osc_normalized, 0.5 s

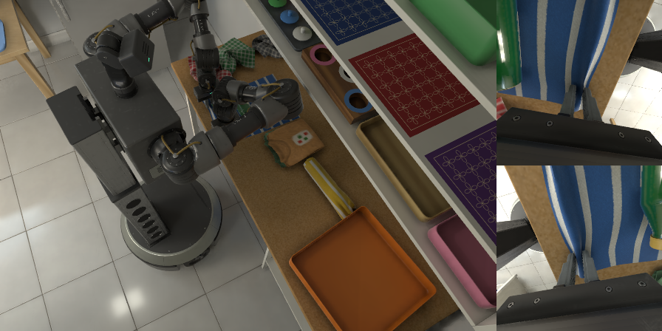R 339 -83 853, 0 0 -100, 99 -14 0, 14. L 364 91 853, 0 0 -100, -99 14 0, 15. Base. Camera -63 -752 2175, 27 35 -90, 82 -57 2

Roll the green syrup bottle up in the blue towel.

[0.000, 0.000, 0.000, 0.000, 0.008, 0.000, 0.87, 0.000, 0.005, -0.003, -0.001, -0.005, 0.000, 0.86, 0.000, 0.000, 0.000]
